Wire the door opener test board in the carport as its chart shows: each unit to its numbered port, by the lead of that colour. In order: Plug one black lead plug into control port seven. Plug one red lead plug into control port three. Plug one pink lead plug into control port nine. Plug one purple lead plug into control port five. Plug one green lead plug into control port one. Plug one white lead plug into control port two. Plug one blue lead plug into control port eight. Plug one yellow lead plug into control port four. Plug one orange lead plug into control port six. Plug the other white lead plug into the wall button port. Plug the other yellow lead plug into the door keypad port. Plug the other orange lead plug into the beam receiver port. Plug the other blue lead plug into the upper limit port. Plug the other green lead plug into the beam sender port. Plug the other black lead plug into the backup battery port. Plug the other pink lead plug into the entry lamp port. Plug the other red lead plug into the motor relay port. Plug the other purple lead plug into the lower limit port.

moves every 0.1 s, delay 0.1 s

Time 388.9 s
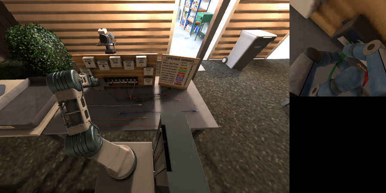C548 R404654433498572569600500503002t500492656i527500659m500513656r524500599e420563334 E410548

R501497509500500500500i497500499
R500497510i495500498
Ri493500497
Ri497500499
hold
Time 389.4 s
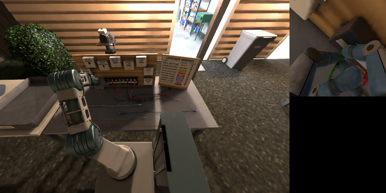C548 R404654434498573568600499503002t500492656i524500657m500513656r524500599e420563334 E410548

Ri499500500
hold
R501499504
R501499502
R501499501
R501500500
R501500499i501500500
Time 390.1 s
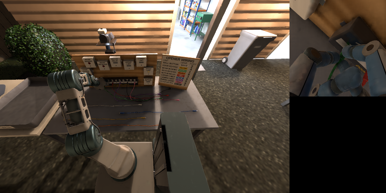C548 R404654434498573569600500503002t500492657i524500657m500513656r524500599e420563334 E410548

hold
Ri501500500
hold
Rt500492500m500506500
Rt500491499i499500500
R500499500t500491499m500506500
R499500500499500500500t500490501m500505500
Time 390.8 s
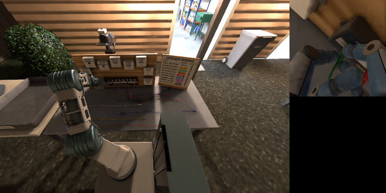C548 R404654434498573569600500503011t500486656i525500658m500516656r524500599e420563333 E410548

R499500500t500495502m500502500
Rt500499501
Rm500499500
Rt500501500
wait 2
R500495496i499500499
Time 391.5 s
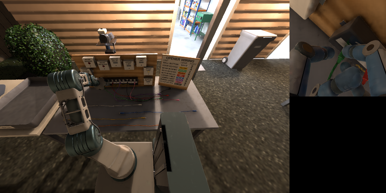C548 R404654434498573568600500503021t500479657i524500658m500519656r524500599e420563334 E410548

R501489490
R503481481500502500500
R507475474498504500500i501500501m500501501
R520476471494511500500i501500501
R534480473490519501500t500501500
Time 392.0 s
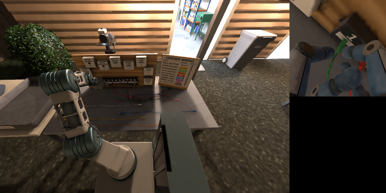C548 R405646426500574568600500501021t500479657i524500657m500519657r524500599e422558325 E410548

R541486477488523502500
R545491480487525502500
R547494481487525503500
R546495482487525505500
R547497482488525506500
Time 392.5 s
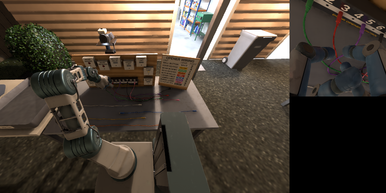C548 R427639413519586547592501462021t500480657i524500658m500520657r524500599e426553319 E410548

R547498482489525507500
R547499481489525508500
R548500481490526509500
R548502481491526510500
R548504481492525510500
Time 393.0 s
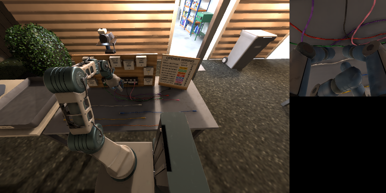C548 R452639402521596519565501424021t500480657i524500658m500520657r524500599e435552323 E410548

R548507481493524511500
R548511481494524512500
R547515480496524512500
R543519481497522511500
R532526485498517509500
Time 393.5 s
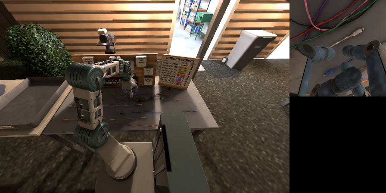C548 R477644391505600502525500403021t500480657i524500658m500520657r524500599e450552327 E410548

R521532491499511506500
R511533495500506503500
R504530497500503501500
R500523499
R499516500
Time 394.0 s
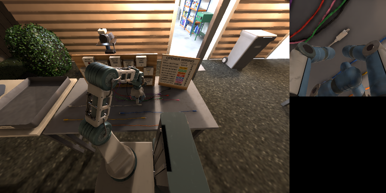C548 R488660386495600499505499400021t500480657i524500658m500520657r524500599e461556334 E410548

R500508500501500500500
hold
hold
hold
Rt500504500i506500499m500496500
hold
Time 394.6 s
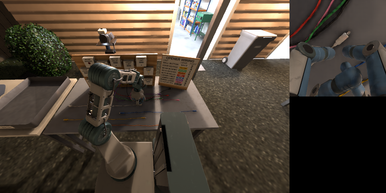C548 R488664386495600500505500400021t500480657i524500658m500520657r524500599e462557335 E410548

Ri507500499
Ri509500500
Ri510500501
Ri510500501
Ri507500500
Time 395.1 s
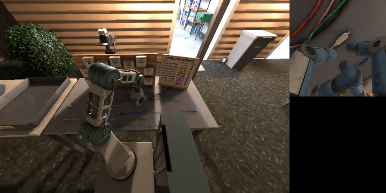C548 R488664386495600500505500400013t500484657i536500657m500516657r524500599e462557335 E410548

hold
Ri502500500
hold
hold
R500505503
R500510506500501500500
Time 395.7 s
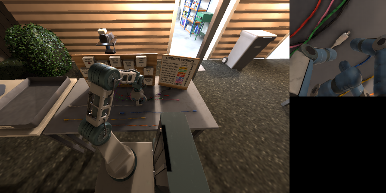C548 R488664386495600500505500400013t500484657i543500657m500516657r524500599e462557335 E410548

R501514507500502500500
R501515507500503500500
R501512504
R501508502
R502505500
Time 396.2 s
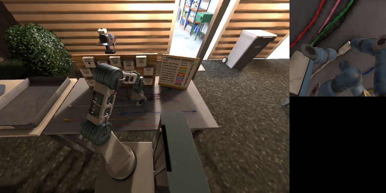C548 R488671389495600499502500400013t500484657i543500657m500516657r524500599e465560340 E410548

R501504500
Ri501500500
hold
hold
hold
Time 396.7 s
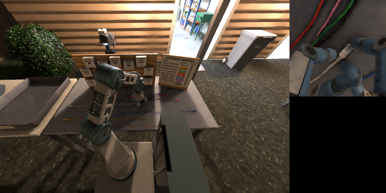C548 R488672390495600500502500400013t500484657i544500657m500516657r524500599e465561341 E410548

Ri499500500
hold
Ri498500501
R500501500500500500500
R500501500500500499500
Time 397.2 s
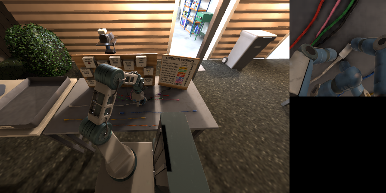C548 R488672390495600500502500400013t500484657i543500658m500516657r524500599e465561341 E410548

Ri498500500
hold
Ri499500499
Ri500500499
Ri501500499
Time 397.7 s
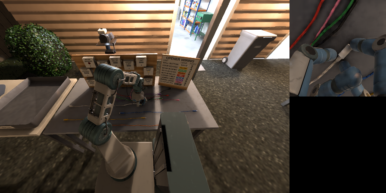C548 R488672390496600500502500400013t500484657i543500658m500516657r524500599e464561341 E410548

Rt500504500i502500500m500495499
R500501500i501500500
Rt500505499m500495498
Rt500506498i499500501m500495498
Rt500506498i498500501m500495498
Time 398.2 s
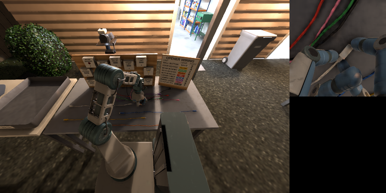C548 R488672390496600500502500400004t500489657i544500657m500511656r524500599e465561341 E410548

Rt500506498m500495497
Rt500507497i497500500
Rm500494497
Ri496500500
Ri496500499
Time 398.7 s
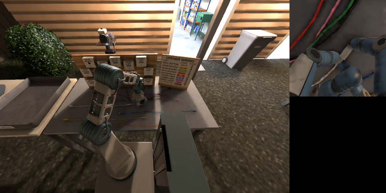C548 R488672390496600500502500400001t500492656i544500658m500512656r524500599e465561341 E410548

hold
hold
R500497500i500500499
R500493500
R500488500
R500484500i499500500
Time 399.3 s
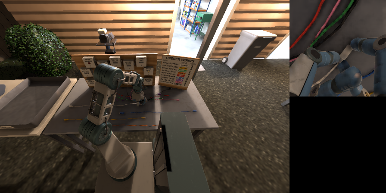C548 R488671389496600500502500400001t500492656i543500657m500512656r524500599e464561340 E410548

R500486500
R500490500i498500501
R500495500
hold
hold
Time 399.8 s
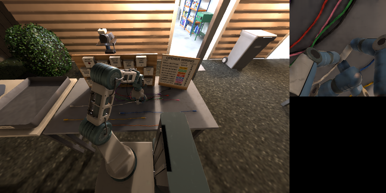C548 R488665389496600500502500400001t500492656i543500658m500512656r524500599e463558338 E410548

Ri490500500
hold
Ri492500500
Ri495500499
hold
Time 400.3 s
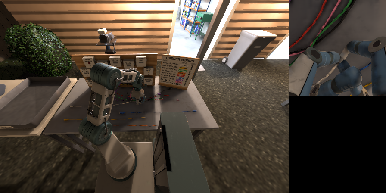C548 R488665389496600500502500400001t500492656i535500658m500512656r524500599e463558338 E410548

Ri499500500
hold
hold
hold
Ri491500499
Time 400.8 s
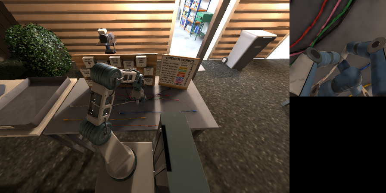C548 R488665389496600500502500400001t500492656i534500658m500512656r524500599e463558338 E410548

Ri490500499
Ri490500498
Ri490500498
Ri493500498
Ri498500498
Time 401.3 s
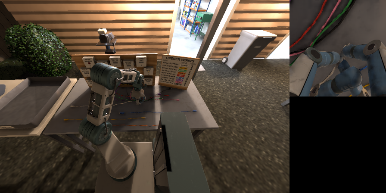C548 R488665389496600500502500400001t500492656i525500657m500512656r524500599e463558338 E410548

hold
hold
hold
R500495500500498499500
R500488500500495497500
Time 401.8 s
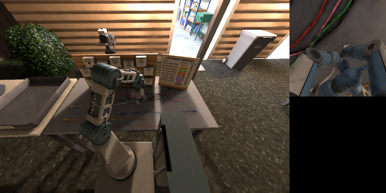C548 R488665389496600500502500400001t500492656i524500656m500512656r524500599e463558338 E410548

R499478500501491495500
R496470501501487493500
R486467504501483490500
R476468507502481489500
R467473509503481489500
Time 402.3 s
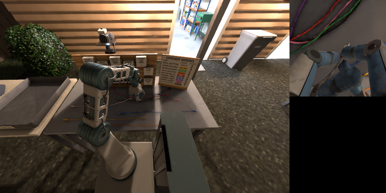C548 R486653390507600502521501402001t500492656i524500656m500512656r524500599e455554331 E410548

R463477510504481489500
R461481510504480489500
R460485511505480490500
R459489511506480491500i506500503
R458493511507480491500i510500504
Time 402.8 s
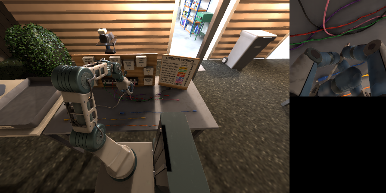C548 R467641396523596516555500417001t500492656i524500656m500512656r524500599e440550321 E410548

R457497510509479491500i513500504
R457500511510479491500i510500503
R458500511510479492500i500500499
R458501511510478494500i494500498
R459501511511478495500
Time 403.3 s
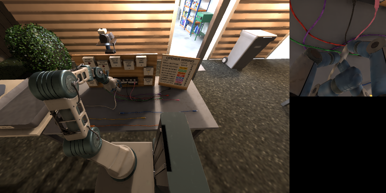C548 R444639403528587541583500444001t500493656i536500660m500512656r524500599e430550313 E410548

R459500511512478495500
R458501511512478496500
R460502511512479498500
R465505515511482499500
R472509518509485499500
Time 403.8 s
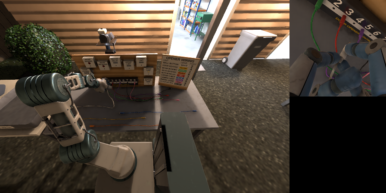C548 R421639410512574566598500482001t500493656i530500658m500512656r524500599e425550309 E410548

R481513521506489500500
R489515522504493501500
R495516521
R498517519501498501500
R500514516
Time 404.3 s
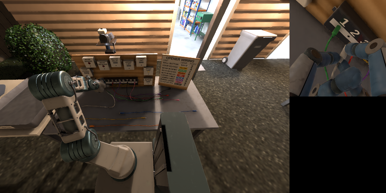C548 R411645421501566575600500500001t500493656i530500658m500512656r524500599e423555319 E410548

R501510512
R500505507
hold
hold
R501500499
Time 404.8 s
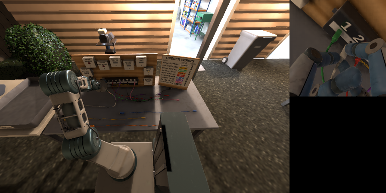C548 R411650426499566575600500501001t500493656i530500658m500512656r524500599e422558325 E410548

hold
hold
hold
hold
hold
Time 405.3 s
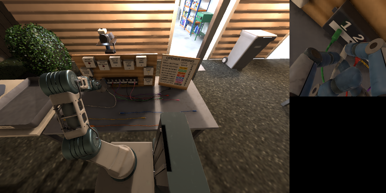C548 R411650426499566575600500501001t500493656i530500658m500512656r524500599e423558325 E410548

hold
R500499501499501500500
R499499501496502500500
R498499502493504500500
R498499503492505500500
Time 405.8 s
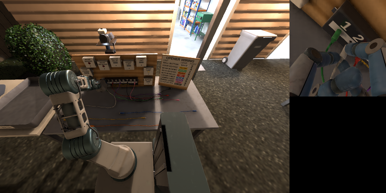C548 R411650426500568573600500499001t500493656i530500658m500512656r524500599e422558326 E410548

R499499503493504500500
R500499502495503500500
hold
R499500500499500500500
hold
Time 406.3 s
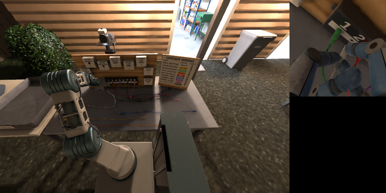C548 R410650427505575566600500493001t500493656i530500658m500512656r524500599e421559328 E410548

R500500500
hold
hold
hold
R502502504499500500500
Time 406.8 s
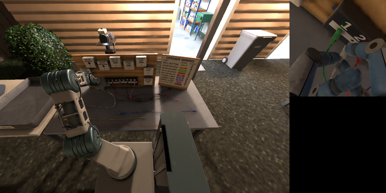C548 R410650427504576565600500493001t500493656i530500658m500512656r524500599e421559328 E410548

R504503508497501500500
R505505510497501500500
R504506508497500500500
R503506505
R503506504
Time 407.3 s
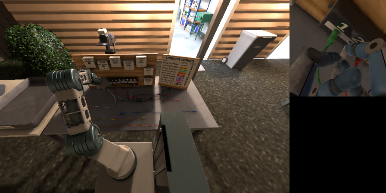C548 R412652431505578562600500492001t500493656i530500658m500512656r524500599e422561332 E410548

R502505503
R502504502
R502503503i498500500
R502503505i496500499
R501502505i495500498
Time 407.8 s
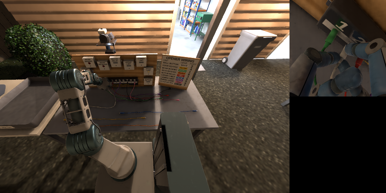C548 R413654432505578562600500493001t500493656i530500658m500512657r524500599e423562334 E410548

R500502505i494500498
Ri493500498
Ri492500498
hold
hold
R501502504
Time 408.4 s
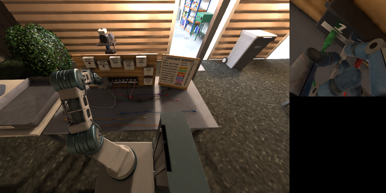C548 R413654433505578562600500493001t500493656i529500658m500512657r524500599e423563335 E410548

R501501505500500500500
R501501506
R500501507
R500501508501499500500
R501501509i501500500
